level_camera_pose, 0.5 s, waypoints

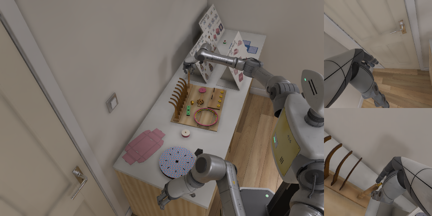R 121 1134 1425, 0 100 0, -94 0 34, 13, tips 15 30 134, 16 71 135, 7 47 81, -11 44 71. L -8 895 379, 0 100 0, 98 0 22, 104, tips 9 10 133, 25 -112 135, 6 -113 135, -11 -113 131. Base. Camera 1310, -5 73 69, 100 7 0
R530783606500600500406500534013t500500500i500500500m500500500r500500500 L498724345500600500598500522104t500500500i500500500m500500500r500500500 B500500500

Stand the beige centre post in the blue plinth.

R530784606500600500406500534007t501504500i500496500r500500501
